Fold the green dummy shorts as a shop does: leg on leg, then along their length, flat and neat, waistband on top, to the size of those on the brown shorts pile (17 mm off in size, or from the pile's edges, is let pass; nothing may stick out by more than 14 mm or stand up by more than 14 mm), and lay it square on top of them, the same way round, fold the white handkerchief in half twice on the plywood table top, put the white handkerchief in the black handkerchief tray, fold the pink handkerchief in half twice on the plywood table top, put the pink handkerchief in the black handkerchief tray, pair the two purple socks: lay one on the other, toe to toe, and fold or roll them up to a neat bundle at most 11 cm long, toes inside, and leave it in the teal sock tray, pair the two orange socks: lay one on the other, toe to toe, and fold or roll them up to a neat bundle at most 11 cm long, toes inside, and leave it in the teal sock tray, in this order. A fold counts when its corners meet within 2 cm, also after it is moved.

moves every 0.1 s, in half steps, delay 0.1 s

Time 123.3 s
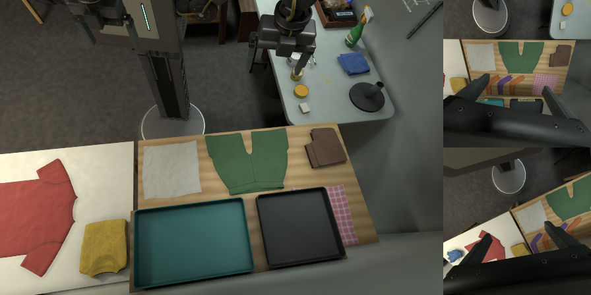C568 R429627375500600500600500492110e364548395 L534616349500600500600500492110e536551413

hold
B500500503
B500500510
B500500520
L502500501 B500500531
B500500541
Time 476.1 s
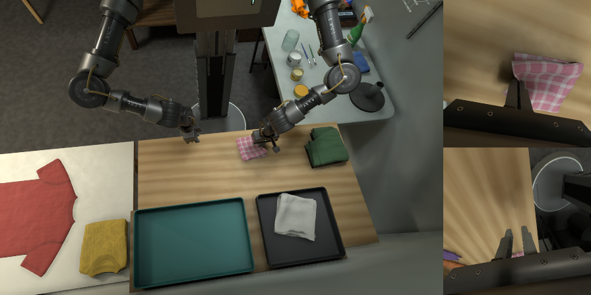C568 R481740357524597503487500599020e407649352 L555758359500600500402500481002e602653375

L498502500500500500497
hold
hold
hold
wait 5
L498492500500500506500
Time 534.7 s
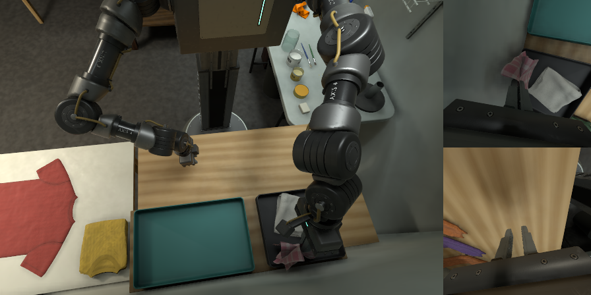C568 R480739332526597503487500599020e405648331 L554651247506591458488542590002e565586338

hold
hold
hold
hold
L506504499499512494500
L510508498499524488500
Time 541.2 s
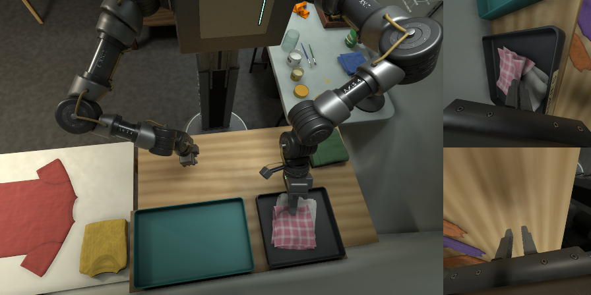C568 R480739332526597503487500599020e405648331 L557676271509573432512567573002e596588340

hold
L500500500
hold
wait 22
L501484496496498501500
L499470490492496502500
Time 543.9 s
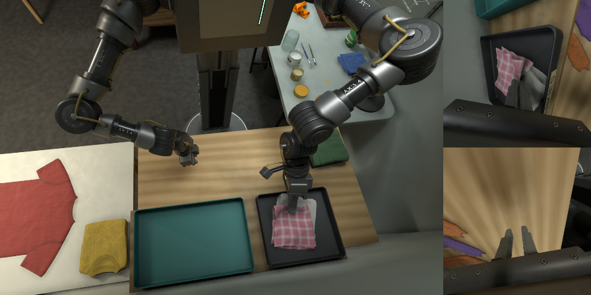C568 R480739332526597503487500599020e405648331 L557677271509573432511567573002e597589340

L503466487490490509500
L507474486491486513500
L510488491495486514500
L507504496496490509500
L504508501
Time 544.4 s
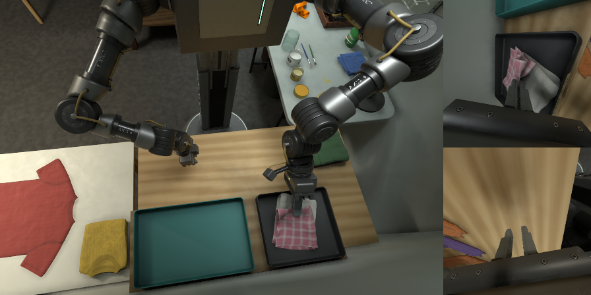C568 R480739332526597503487500599020e405648331 L558671268510570429500572570002e598587340

L502504501499498502500
hold
hold
hold
L499510504504500501500
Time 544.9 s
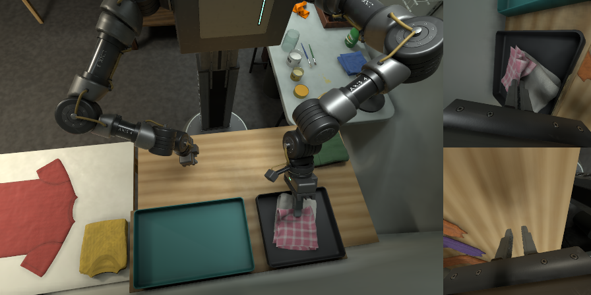C568 R480739332526597503487500599020e405648331 L559672268509569428497572569002e599588340

L498520509506500500500
L499526511506500500500
L499522511506500500500
L500514506
L499504502
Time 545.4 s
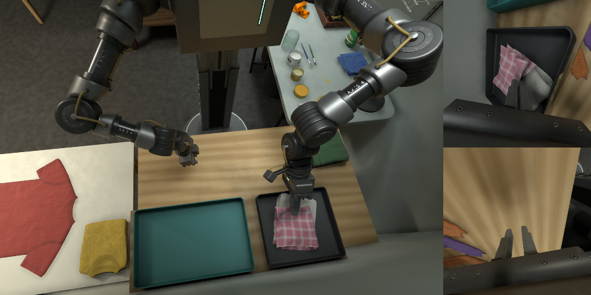C568 R480739332526597503487500599020e405648331 L559676270509573432497569573002e599590340

hold
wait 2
L501502498499498502500
L505504495497496503500
L507504494495496503500
L507504494495496503500
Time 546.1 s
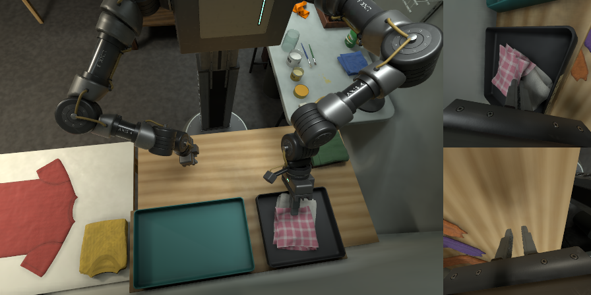C568 R480739332526597503487500599020e405648331 L559677269509572431494569572002e599591340

hold
hold
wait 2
L500498498500500500510
L501496496500500500512
L500494494
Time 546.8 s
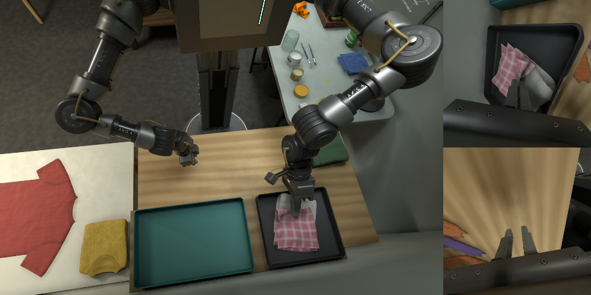C568 R480739332526597503487500599020e405648331 L560677269509571430493570571006e600592340

L501494496
L500496498
hold
L500496506
L497492513
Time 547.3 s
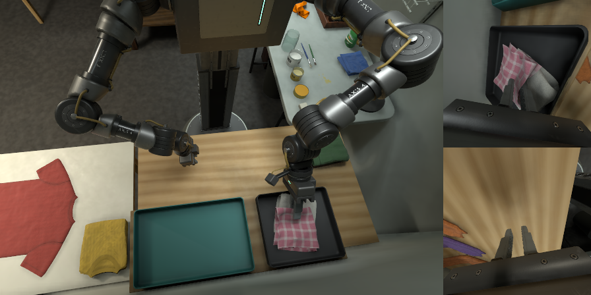C568 R480739332526597503487500599020e405648331 L560677268509571430493570571014e599592340

L499490519
L499490519
L497486519
L496482517
L497480519
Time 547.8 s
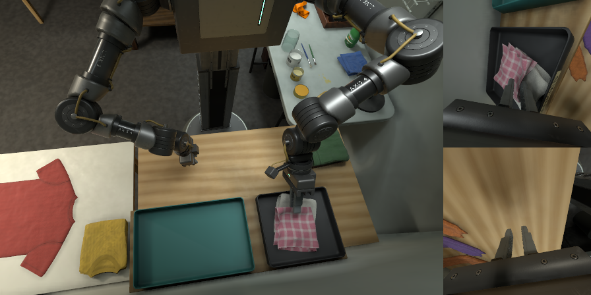C568 R480739332526597503487500599020e405648331 L559674272509571430493571571014e600590341

L497478519
L497462521
L497448521
L498460515
L500482506
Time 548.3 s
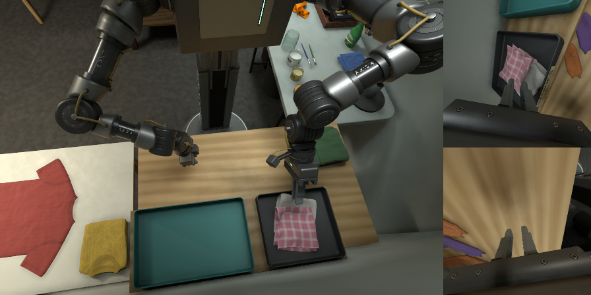C568 R480739332526597503487500599020e405648331 L558665277509571430493571570014e601583343

Le494492501
hold
hold
hold
R499496496498494499500 L497498511499500502500
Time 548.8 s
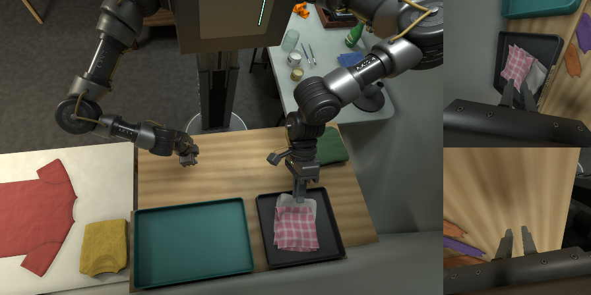C568 R480739332526597503487500599020e405648331 L559664277509571430493570571014e601580343

R496492491494486500504 L497498519499500504500
R492490484489478499500 L495496530500498508500
R491488480485472500507 L493496537502498510503
R490486476485468500500 L490496540503498512500
R490484476485466498500 L488498540503498512505
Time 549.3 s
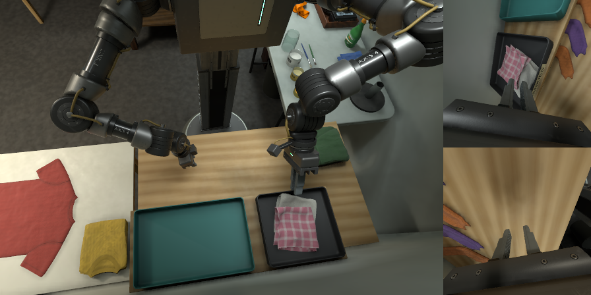C568 R478737329526597499471508595027e403646331 L557663284506572431488570571017e603579344

R490486476485466498500 L489498538501496512500
R490486476483468498504 L489500536501496510500
R488488476484468500500 L488500534501496512500
R486488477485468500504 L488500532503498512503
R488488476486468502500 L489504530505496513500
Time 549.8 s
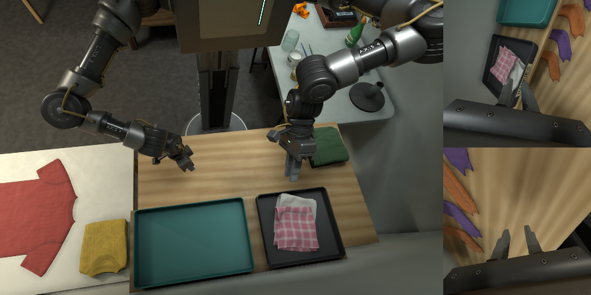C568 R475733323528596494445521581035e400642331 L554663293500573431479567571022e605578345

R490486476484468502503e493476496 L489508528506496515500
R488488476483466504500e493478496 L486514526506494517500
R486488477485468504504 L486518526506494517503
R486490477485468504500 L486524524508496516500
R486490477485468504503 L484528525508496516500
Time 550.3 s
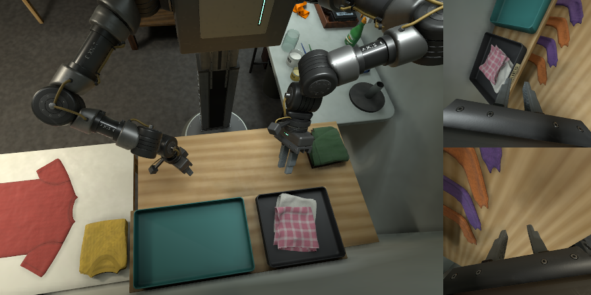C568 R472730316528596489424528559042e397637331 L551666300493576435467559573025e608580346

R486490477485468504500 L483532523506496515500
R486488477485468504504 L483536521506494515504
R486490477485468504500 L482540519506494517500e507532494
R486490477485470504500 L481540515506496517500e509536496
R489492480486476502500 L485532512505496513500e512534497
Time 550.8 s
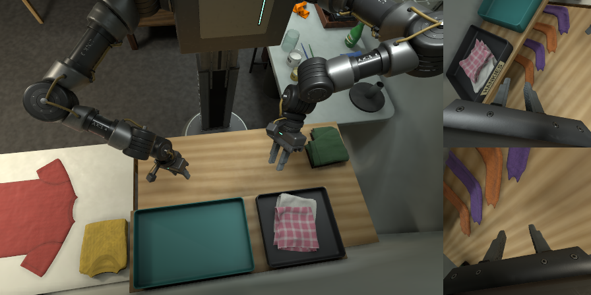C568 R468728311528595484410531531049e394634332 L547675305485578440456550575029e610588345

R492494486490482501500 L490524509504498509500e508526498
R496496493494490501500 L495514505e504514499
L499506502500500502500e502508500
hold
hold
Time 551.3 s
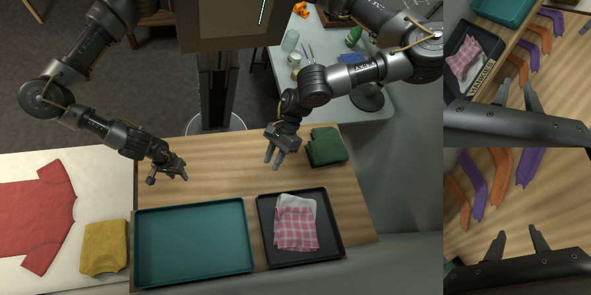C568 R467727308528594481407532519049e392633333 L545679307482579441452545575029e612593344

hold
R498504500 L500504502
R498518500e500514500 L500518502e500518500
R500536500e500532500 L500536500e500536500
R502548500e502544500 L500548500e500548498
R501544498e500544500 L500546498e500546500
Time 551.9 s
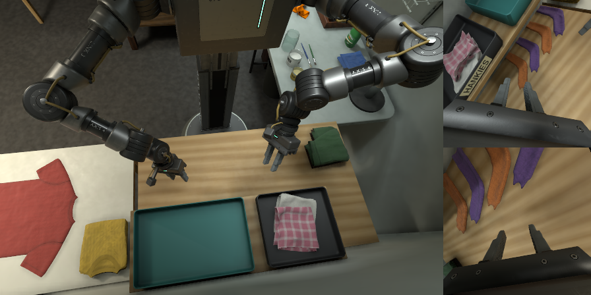C568 R466732308528594481407532519049e392636333 L545684307482579441452545575029e612597344

R500540500e498540500 L500540500e500540500
R500530502e498534499 L500530500e499532502
hold
R500502500
hold
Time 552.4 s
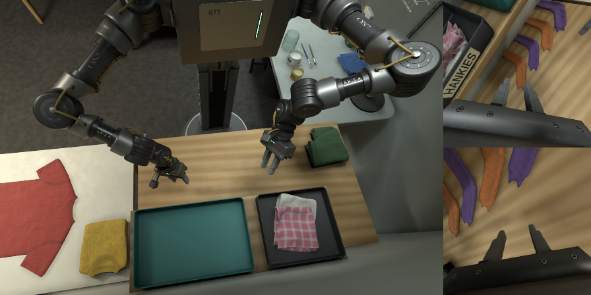C568 R467739308528594481407532519049e392645332 L545692307482579441452545575029e612606344

L500502502
hold
R500500500500500500503 L500500500500500500503
R497502497498496500500 L498510500502498501500
R495502489496490501506 L494524501503498505505
R490504478493480504500 L485546500507498511500
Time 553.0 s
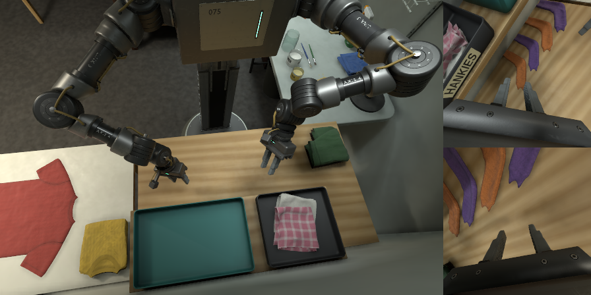C568 R466739308528594481407532518049e392645332 L545692307482579442452545575031e612606344

R485506467487474505504 L479566497510496516504
R484508461486470508500 L472576497511494518500
R481510459484468508503 L468578498511494520500
R481510457484468508500 L464576497511496520500
R478512456486468508503 L464578495513496517504e494572501
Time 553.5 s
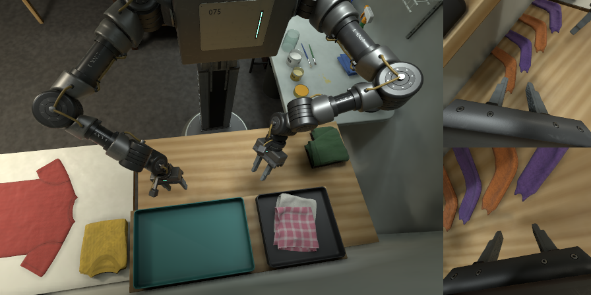C568 R463741300528593478404527494062e392644332 L539708306474581447444532577038e614623344

R480510454486468508500 L461578485512496515500e479564497
R477512452486468508504 L458580472514496515500
R475514451486470510500 L456580456514496513500
R476516448486470510500 L454578444514496513500
R478516448486470510500 L453572440511496512500
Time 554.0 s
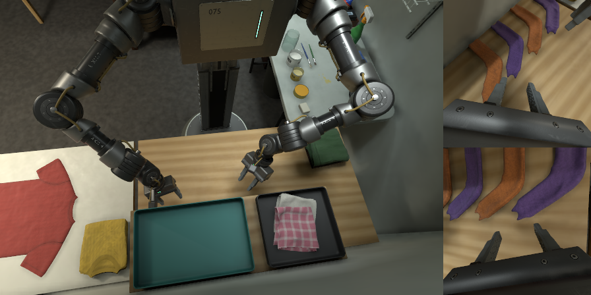C568 R457744288528593474408518465069e393644332 L529728301465583456438515577042e608640343

R478518448486470510500 L453568438511496512500
R479518450486472510500 L453562438509496510500
R481520449488474509500 L454558433506496507500
R484520455490478509500 L457548439503498505500
R489516464491482506500 L466534449503500503500
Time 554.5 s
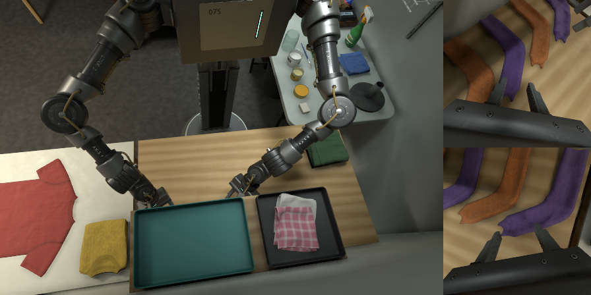C568 R452749275527592471419505441069e398645329 L517745285459583463435502576042e589654342

R495510479495488503500 L481522466
L492508486500498500500
R500500500 L500500498
hold
hold
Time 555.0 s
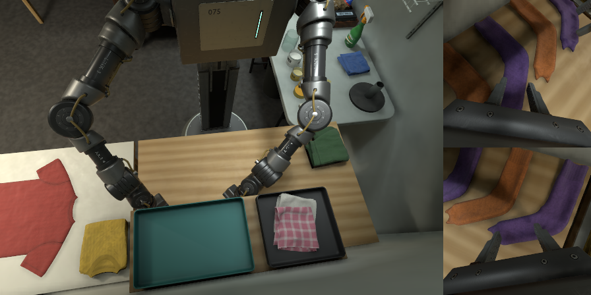C568 R450751270527592470425500434069e401647328 L512750278458583464434500576042e577659342

hold
R500502498
R500516494
R503530487
R504532491
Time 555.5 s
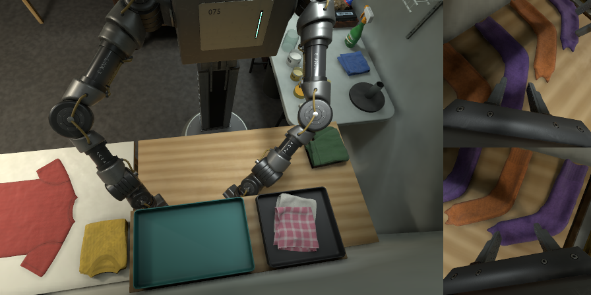C568 R450752269527592470425500434069e402647327 L512750278458583463434500575042e577659342

R501524496
R500514500
R498508500
hold
R500504500
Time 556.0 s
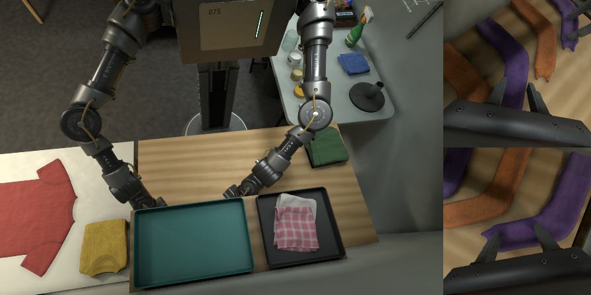C568 R450758268527591470425500434069e405651327 L512750278458583463434500575042e577659342

hold
hold
hold
R496504517
R495504538
R496504563e463492516
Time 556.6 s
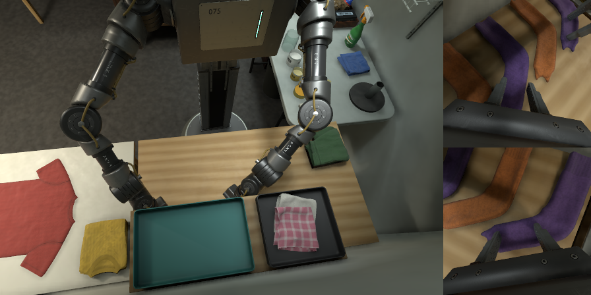C568 R450758269527591469425500434069e405651327 L512750278458583463434500575042e577659342

R498504579
R498504587
R500504589 L500500500
R506504587502502501500
R512504588502506501500
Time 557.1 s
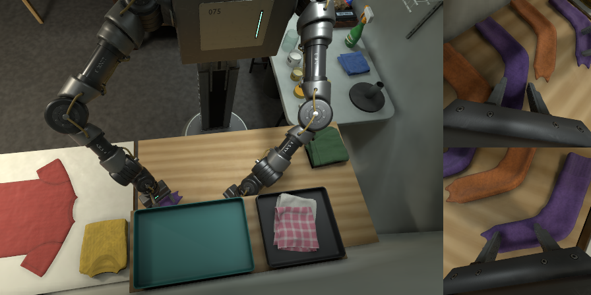C568 R450758287527591469425500434069e394650333 L512750278458583463434500575042e577659342

R521504588502508501500
R524504587505508503500
R530504585505508503500e506512500
R536504582505508503500
R542504576505512503500
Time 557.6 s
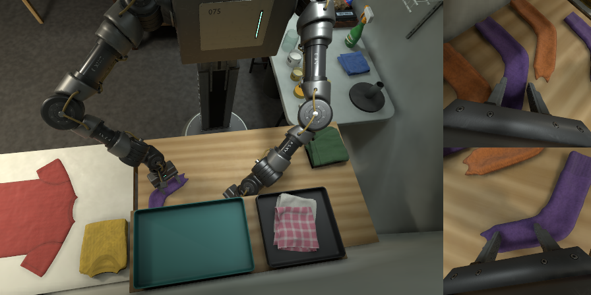C568 R455758307523592470421500439069e390652336 L512750278458583463434500575042e577659342

R546504573505516503500
R550504568505518503500
R554504567507520502500
R562504565507522502500
R566504564507522504500e597538469
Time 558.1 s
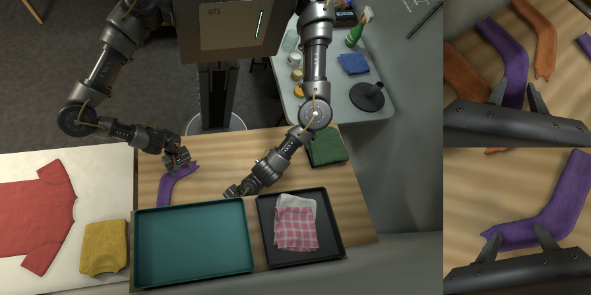C568 R467758324517594470413500450069e399658333 L512750278458583463434500575042e577659342

R569504559507522504500e612538469
R571504552507522502500e620536475
R572504548507520502500
R572504546507520502500
R574504545507518502500e623524497
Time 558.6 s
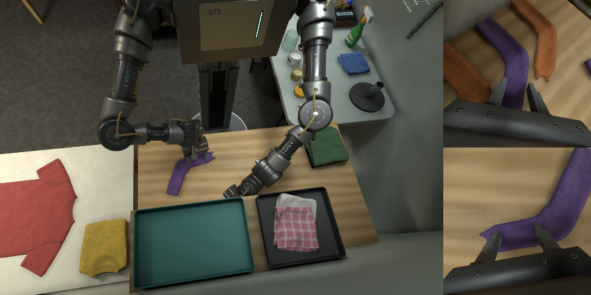C568 R483758338510596473406500467069e425667326 L512750278458583463434500575042e578659342

R577504542506518500500e631502495
R580504539506518500500e637484494
R579504535506516500500e632476499
R567504528504514501500e607478506
R550504518504510501500e570488509
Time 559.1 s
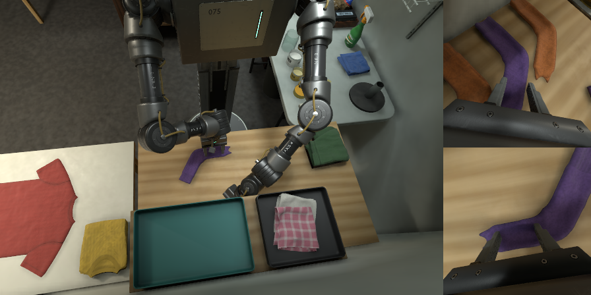C568 R502758348504597477402500482069e458667325 L512750278458583463434500575042e577659342

R527502510
R509502504502502500500
hold
hold
hold
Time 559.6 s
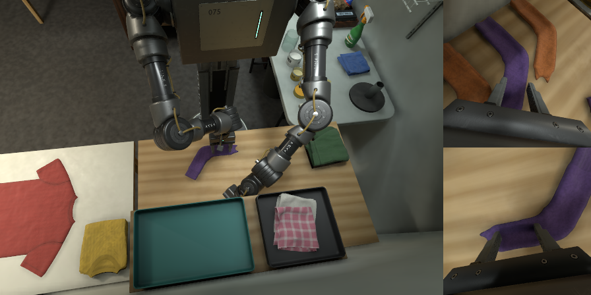C568 R509758350503598478401500486069e467665326 L512750278458583463434500575042e578659342

R502492500e505490497 L497512495500500500497
R500478498500502500497e514472490 L491526490
R490456492e519442479 L489532488
R476440486500500500492e507428471 L491528490
R460436473e475428465 L497522495
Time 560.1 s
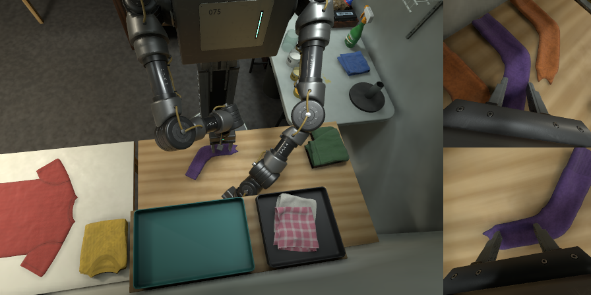C568 R508754349503598478401500487066e469659324 L511754276458583464434500575039e572662343

R444444461500500500496 L500514498500500500497
R439460448
R439476441501500498497 L498504500500500500496
R441484439501500496500
R441484439501500496497 L500504502500500500496
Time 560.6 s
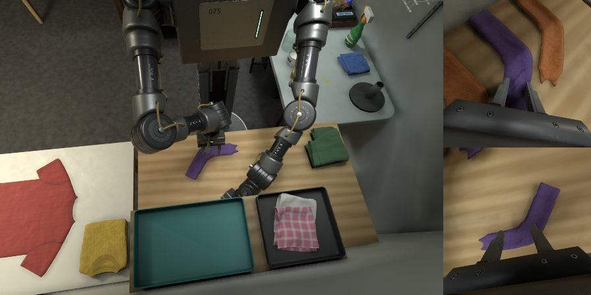C568 R495742339504598478401501487054e454645316 L510757276457583464434500576032e568664345

R441482439
R446484442501498498496 L502504501500500500496
R455490447501498496500
R468494455501500496497 L502504501502500500495
R476496457501500496500e451484509
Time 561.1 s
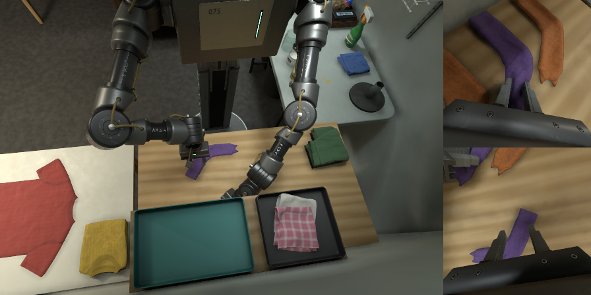C568 R481738325507598479401504486047e428639316 L510757276457583463435500576024e568664345

R479496458501500498497 L500504500500500498496
R477496458501500498500
R477496460501500496500 L500504502500500500495
R485496473
R490498486 L500504502502500500497
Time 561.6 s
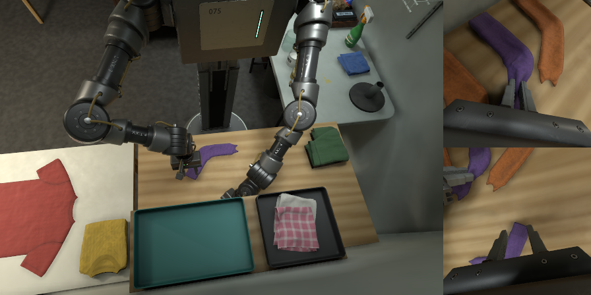C568 R475737315510598480401507486041e416636318 L510757276458583463435500576011e568664345

R497500495
R499502496 L502504500500500500495
R497500497
R497500495
hold
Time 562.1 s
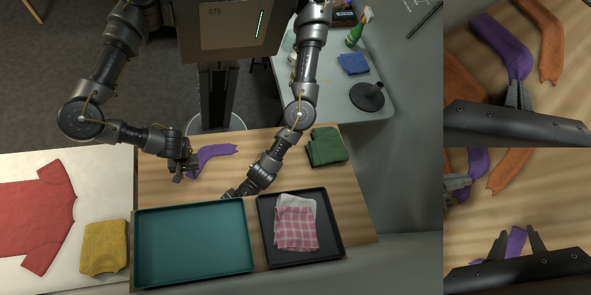C568 R474737312511597480401508486041e414636319 L510757276457583463435500576003e568664345

hold
L502504501
hold
hold
L513502509
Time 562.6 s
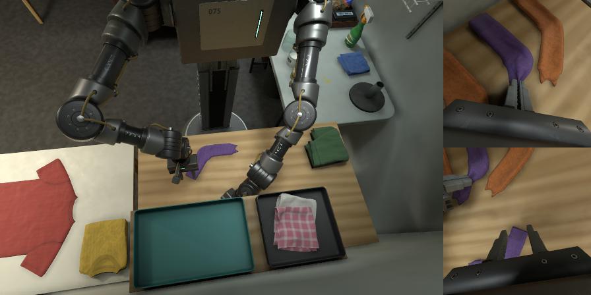C568 R473737312511597480401508486041e414636319 L510757276457583463435500576003e568664345

L527500518
R500500500 L539496531
L543494545502500500500
L537492556
L529490563
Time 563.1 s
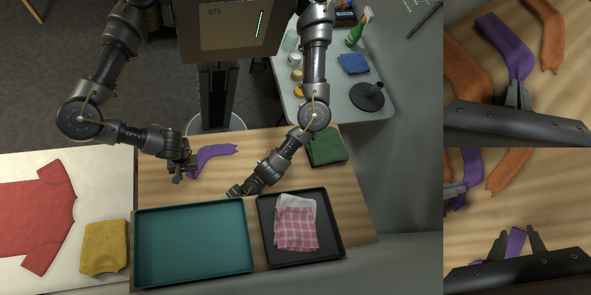C568 R473737312511597480401508486041e414636319 L517757281458583463434500576003e581663344

L515492566
L505494567
L495494567
L493494568
L491494568
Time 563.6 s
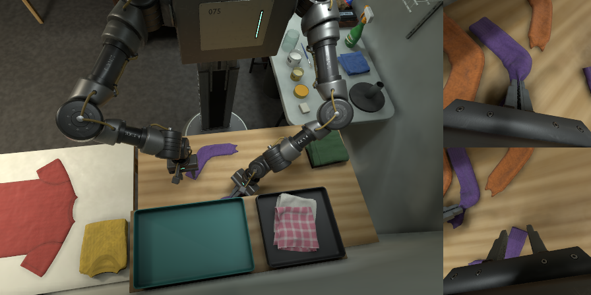C568 R473737312511597480401508486041e414636319 L520755298458583463434500576003e596661346

L493492568e524500506
L491492570e520502507
L495492567e521502509
L497490567e519504510
L499490566
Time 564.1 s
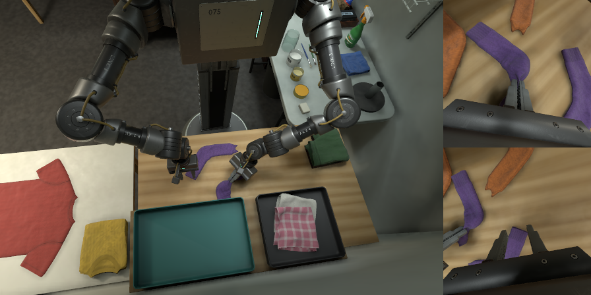C568 R473737312511597480401508486041e414636319 L519753315458583464434500576003e603662348

L500492556
L498494542
L499496521
hold
hold
